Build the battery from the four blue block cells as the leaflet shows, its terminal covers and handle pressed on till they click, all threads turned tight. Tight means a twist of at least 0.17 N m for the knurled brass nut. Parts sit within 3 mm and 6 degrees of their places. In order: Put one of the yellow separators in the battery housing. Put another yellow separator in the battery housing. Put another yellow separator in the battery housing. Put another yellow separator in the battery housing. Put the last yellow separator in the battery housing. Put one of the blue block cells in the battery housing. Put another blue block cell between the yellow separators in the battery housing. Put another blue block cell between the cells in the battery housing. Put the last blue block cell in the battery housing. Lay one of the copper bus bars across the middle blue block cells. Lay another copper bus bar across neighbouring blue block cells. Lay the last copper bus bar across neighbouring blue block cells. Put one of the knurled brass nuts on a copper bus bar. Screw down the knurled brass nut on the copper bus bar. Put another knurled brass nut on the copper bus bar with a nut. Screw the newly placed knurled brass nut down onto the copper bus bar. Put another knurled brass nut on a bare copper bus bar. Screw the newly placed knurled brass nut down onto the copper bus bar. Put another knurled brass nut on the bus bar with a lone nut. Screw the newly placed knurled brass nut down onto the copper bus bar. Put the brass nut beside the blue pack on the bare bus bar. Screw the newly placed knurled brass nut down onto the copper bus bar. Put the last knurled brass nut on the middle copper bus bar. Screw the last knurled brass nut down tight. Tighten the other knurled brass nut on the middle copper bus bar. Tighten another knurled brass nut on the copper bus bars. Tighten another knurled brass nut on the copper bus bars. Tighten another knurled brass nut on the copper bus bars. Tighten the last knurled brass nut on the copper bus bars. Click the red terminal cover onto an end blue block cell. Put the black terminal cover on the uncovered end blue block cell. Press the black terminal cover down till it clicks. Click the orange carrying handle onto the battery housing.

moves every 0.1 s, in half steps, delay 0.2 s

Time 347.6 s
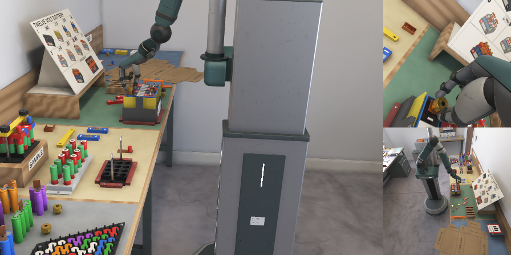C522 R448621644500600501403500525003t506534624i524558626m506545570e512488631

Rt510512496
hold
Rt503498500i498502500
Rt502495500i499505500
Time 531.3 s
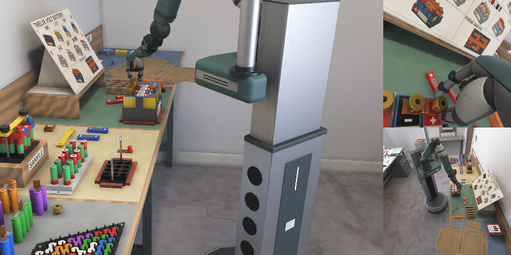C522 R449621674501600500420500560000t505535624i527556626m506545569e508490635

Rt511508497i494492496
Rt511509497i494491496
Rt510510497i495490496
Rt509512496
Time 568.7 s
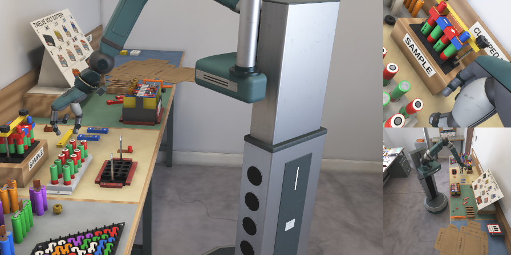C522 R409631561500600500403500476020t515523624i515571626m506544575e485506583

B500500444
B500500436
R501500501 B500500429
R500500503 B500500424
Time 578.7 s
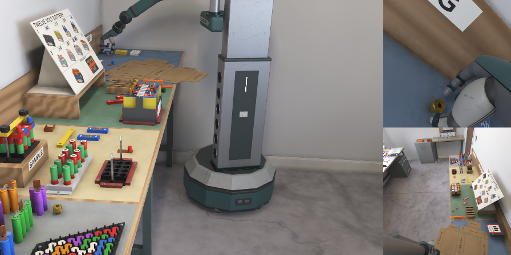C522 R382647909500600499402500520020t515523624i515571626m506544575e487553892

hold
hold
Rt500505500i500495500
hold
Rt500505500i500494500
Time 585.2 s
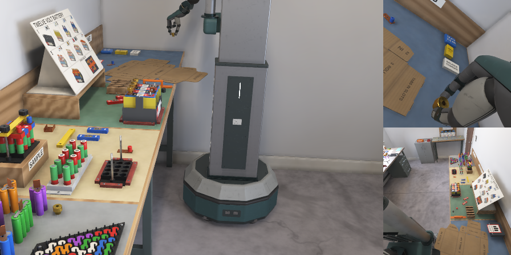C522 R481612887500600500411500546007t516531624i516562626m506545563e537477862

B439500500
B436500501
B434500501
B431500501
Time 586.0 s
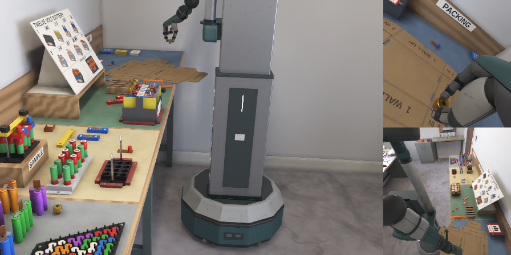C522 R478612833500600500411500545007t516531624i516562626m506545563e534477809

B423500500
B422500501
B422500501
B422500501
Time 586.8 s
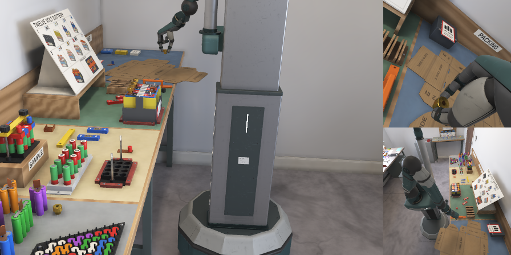C522 R474612768500600500411500545007t516531624i516562626m506545563e531477744

B426500501
B427500501
B428500500
B430500500
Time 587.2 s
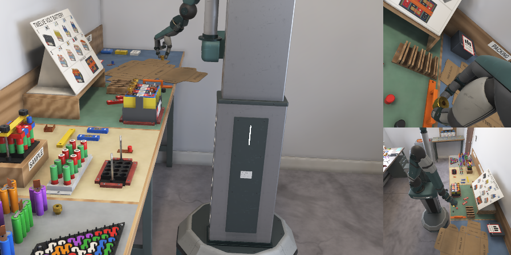C522 R473612736500600500410500545007t516531624i516562626m506545563e529477712

B433500501
B435500501
B438500501
B441500500
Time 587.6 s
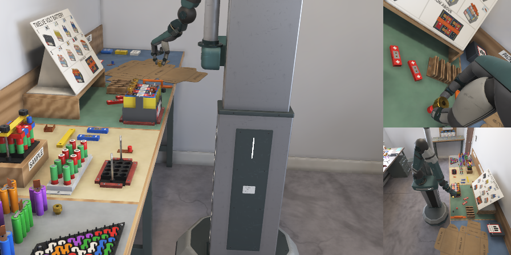C522 R471612706500600500410500544007t516531624i516562626m506545563e528477683

B443500501
B447500501
B451500501
B455500500
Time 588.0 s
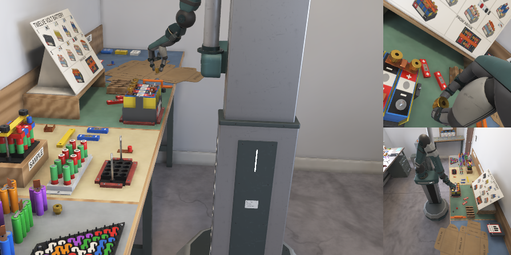C522 R470612681500600500410500544007t516531624i516562626m506545563e527477657

B459500500
B463500500
B467500500
B471500500
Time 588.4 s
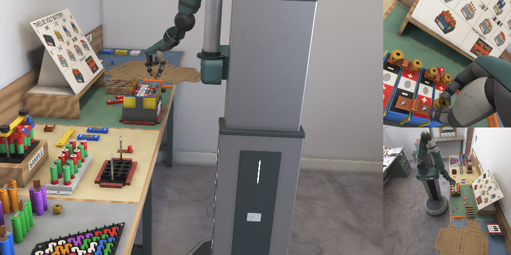C522 R469612663500600500410500544007t516531624i516562626m506545563e526477638

B476500500
B480500500
B485500500
B489500500
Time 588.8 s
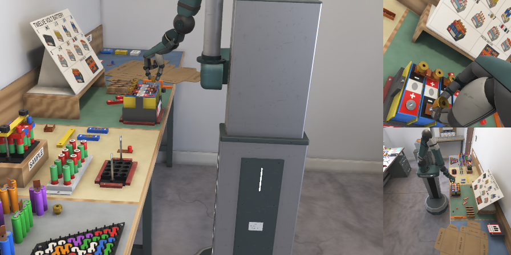C522 R469612649500600500410500544007t516531624i516562626m506545563e525477625

B494500500
hold
hold
hold
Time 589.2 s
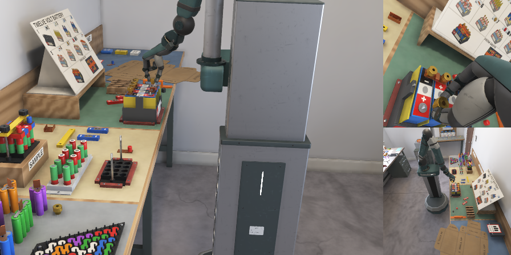C522 R469612644500600500410500544007t516531624i516562626m506545563e525477620

hold
hold
R497498521500504500500
R493500543500508500500
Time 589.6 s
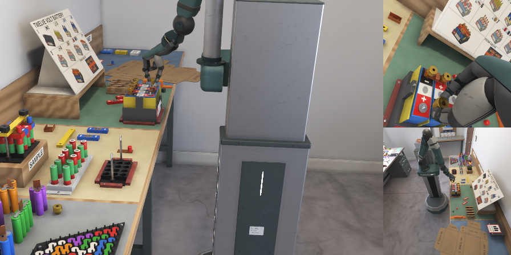C522 R469612644500600500410500544007t516531624i516562626m506545563e525477620

R492514547501508499500
R496526537501506499500
R498520523500504500500
hold
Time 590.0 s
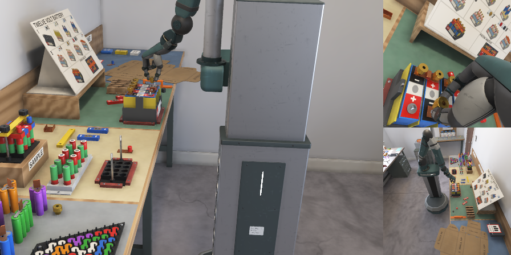C522 R468612649500600500412500547007t516531624i516562626m506545563e524479623

hold
R501498501
hold
R501500501500500500500
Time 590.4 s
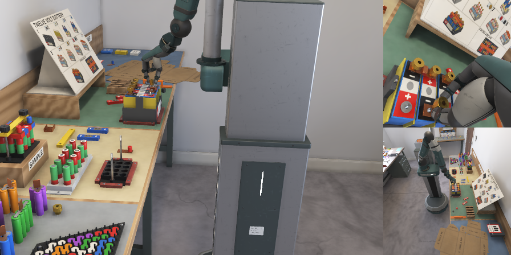C522 R467616653501600500413501549007t516531624i516562626m506545563e521481626

hold
hold
hold
R500508500
R501518499
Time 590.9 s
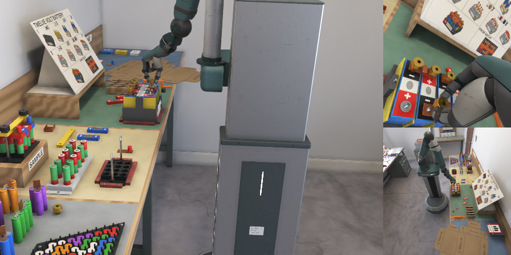C522 R467616653501600500413500550007t516531624i516562626m506545563e521481626

R501520499500498500500
R501518499
R500514500
R501510501500500500500
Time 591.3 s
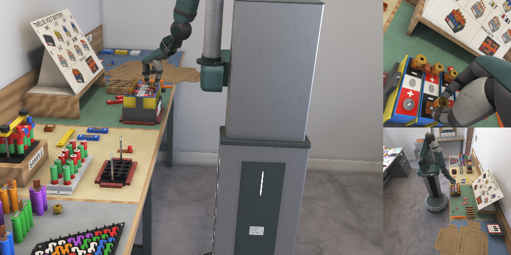C522 R467618653501600500413501549007t516531624i516562626m506545563e519483627

R501506501
Rt499509497i501489496
hold
hold
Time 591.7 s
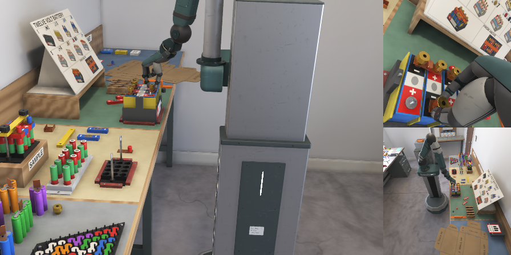C522 R467621653501600501413500549007t516531624i516561626m506545563e517484628

Rt501510497i502490497
Rt500500499i500501500m500500502
Rt500495500i500505500m500500503
Rt496496500i503504500
Rt491499500i508501500m500500502
Rt487504500i512496500m500500502
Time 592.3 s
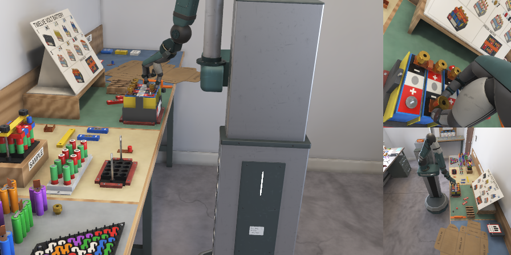C522 R467621653501600501413500549012t515528623i516564625m506545565e517484628

Rt488506500i511494500
Rt495507500i505493499m500500502
Rt503510500i498491499
Rt508512499i494488497
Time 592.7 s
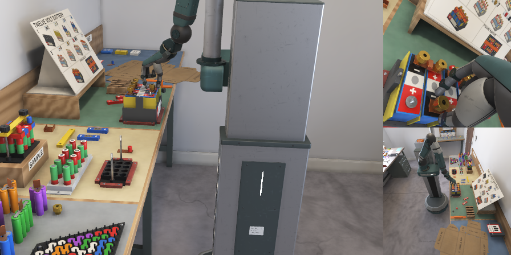C522 R468621653501600501413501549007t501531624i529561626m506545567e517484628

Rt510508500
Rt509506499i495491497m500500501
Rt509506499i495492497
Rt510507498
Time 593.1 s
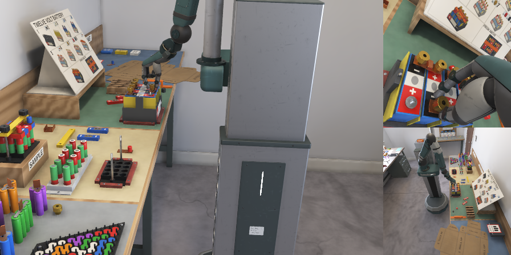C522 R467621653501600501413500549000t504536624i527557626m506545568e517484628

Rt511507497i495491496
Rt511508497i494491496
Rt511509497i494490496
Rt511511497
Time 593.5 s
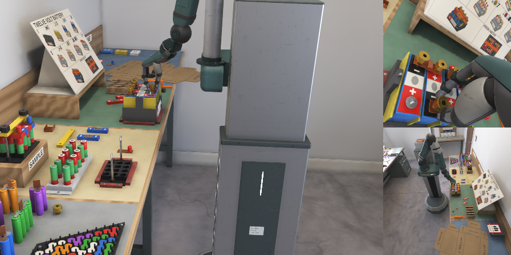C522 R467621653501600501413500549003t507534624i524559626m506545569e517484628

Rt509512496i498488496
Rt504500500i498500500
Rt503498500i499502500
Rt502496500i499504500
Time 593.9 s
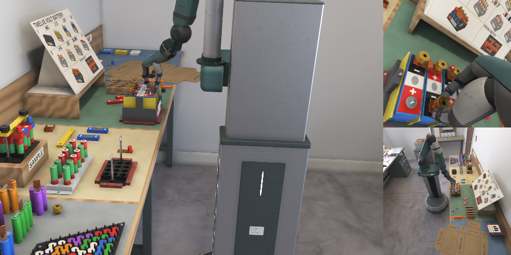C522 R467621653501600501413500549008t515531624i516562626m506545569e517484628

Rt499496499i500503499
Rt493498499i506501499
Rt487502500i511498500
Rt486506500i513495500
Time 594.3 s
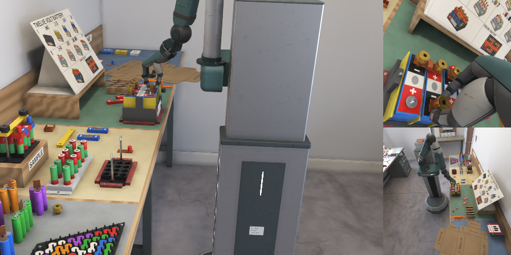C522 R468621653501600501413501549013t517527624i515565626m506545569e517484628

Rt491508500i509493500
Rt499509500i501492499
Rt506511499i495489498
Rt509511498i493488496
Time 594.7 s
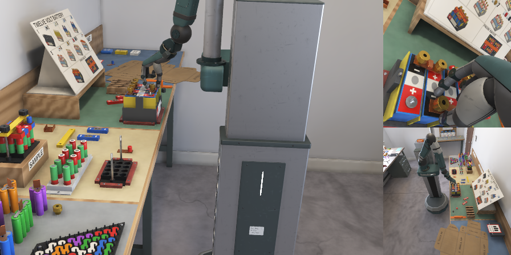C522 R468621653501600501413501549005t501533624i530559626m506545569e517484628

Rt510507499i495491497
hold
Rt510507498i496492496
Rt511507497i495491496
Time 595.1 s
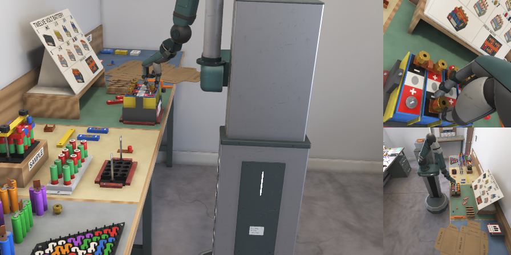C522 R467621653501600501413500549001t504536624i526557626m506545569e517484628

Rt511508497i494491496
Rt511509497i494490496
Rt511510497i495490496
hold
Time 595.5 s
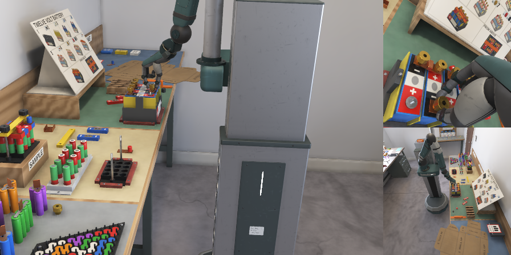C522 R467621653501600501413500549004t508533624i523560626m506545569e517484628

Rt508512496
Rt503499500i498501500
Rt502496500i498504500
Rt501496500i499504500
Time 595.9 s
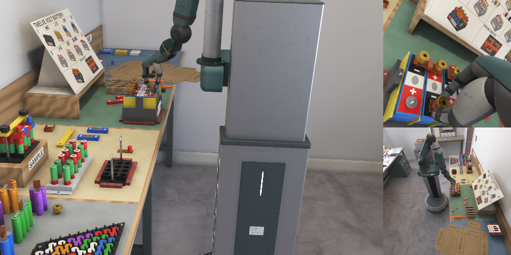C522 R467621653501600501413500549007t515531624i516562626m506545569e517484628

Rt496497500i504502500
Rt490500500i510499500
Rt486505500i513495500
Rt488507500i511494500
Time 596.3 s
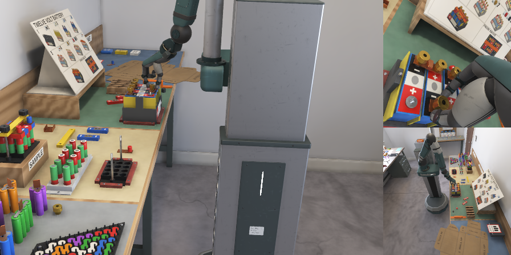C522 R468621653501600501413501549014t514527624i518565626m506545569e517484628

Rt496508499i504493499
Rt504510499i497490498
Rt509512498i494488496
Rt509507499i494491497
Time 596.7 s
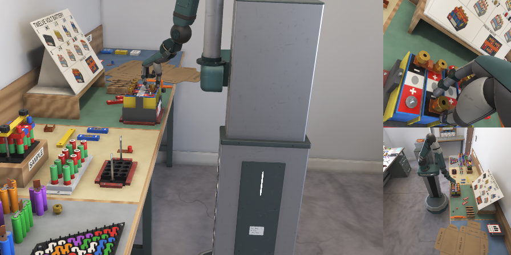C522 R467621653501600501413501549002t502534624i529558625m506545569e517484628

Rt509507499
Rt509506499i495492497
Rt510507498i495492497
Rt511508497i495491496
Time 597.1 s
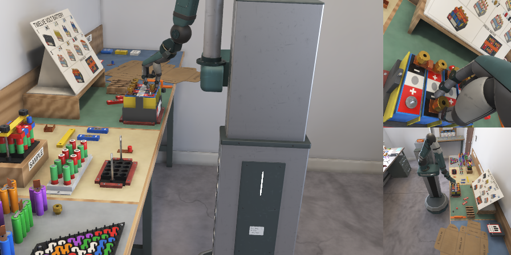C522 R467621653501600501413500549001t505535624i526557626m506545569e517484628

Rt511509497i494491496
Rt511510497i495490496
Rt510511496i495489496
Rt509512496i498488496
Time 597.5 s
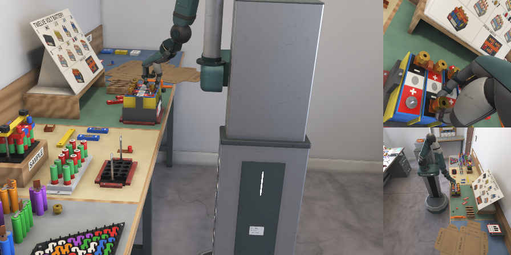C522 R467621653501600501413500549006t509532624i520561626m506545569e517484628

Rt504500500i498500500
Rt502497500i499503500
Rt501496500i499504500
Rt498497499i501503499
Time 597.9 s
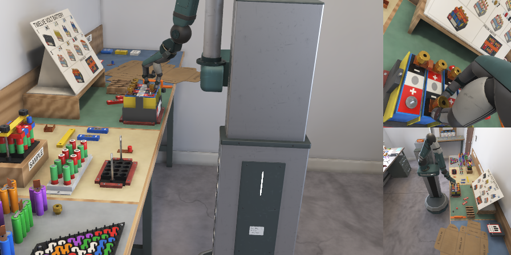C522 R467621653501600501413500549009t516530624i515563626m506545569e517484628

Rt492499500i507501500
Rt487503500i512497500
Rt487506500i513494500
Rt492508499i507493499
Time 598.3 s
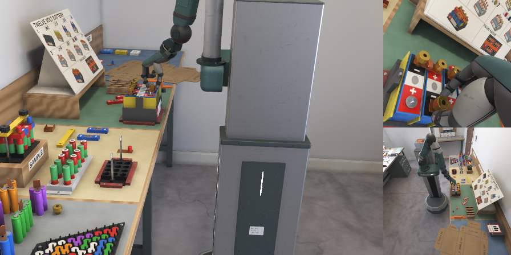C522 R468621653501600501413501549013t511527624i520565626m506545569e517484628

Rt501509499i500491498
Rt508511499i495489498
Rt509511499i494488497
Rt510507499i495491497
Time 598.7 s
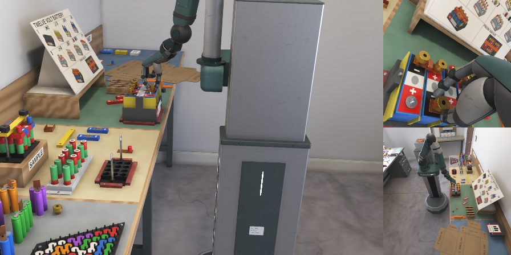C522 R467621653501600501413500549001t503536624i529557625m506545569e517484628

Ri495492497
Rt510507498i495492496
Rt510507498i494491496
Rt511508497i494491496
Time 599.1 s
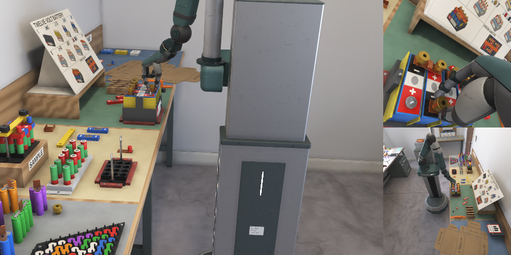C522 R467621653501600501413500549001t505535624i526558626m506545569e517484628

Rt511509497i494490496
Rt511510496
Rt510512496i498489496
hold
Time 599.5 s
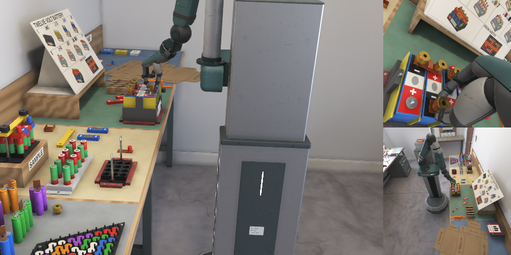C522 R467621653501600501413500549007t510531624i518561626m506545569e517484628

Rt504499500i498501500
Rt503496500i499504500
Rt501496500
Rt495498500i505502500
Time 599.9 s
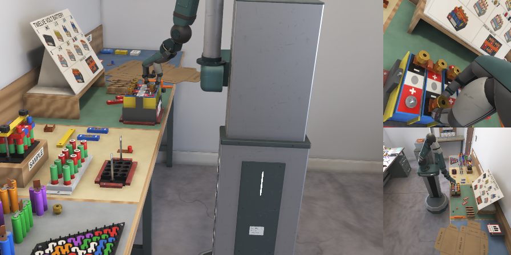C522 R468621653501600501413500549009t515530624i516562626m506545569e517484628

Rt488501500i510498500
Rt486505500i513495500
Rt490507500i510493500
Rt498509500i503492499
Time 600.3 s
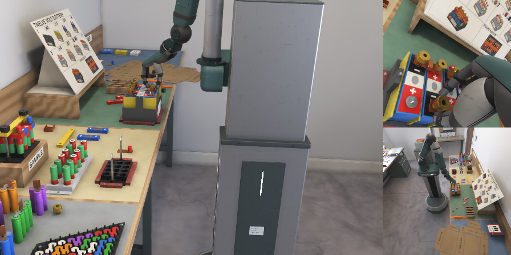C522 R468621653501600501413501549012t508527624i523564626m506545569e517484628

Rt505511499i496490497
Rt509512498i493488496
Rt510507499i494491497
hold
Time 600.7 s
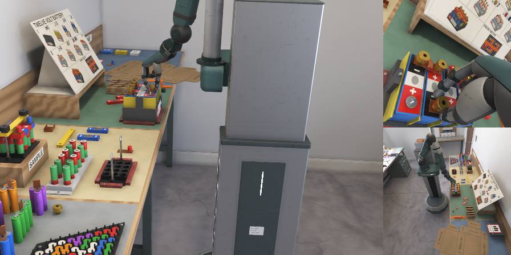C522 R467621653501600501413501549000t503536624i528557625m506545569e517484628

Rt510507498i495491496
Rt510508497i495491496
Rt510508497i494491496
Rt511509497i495490496
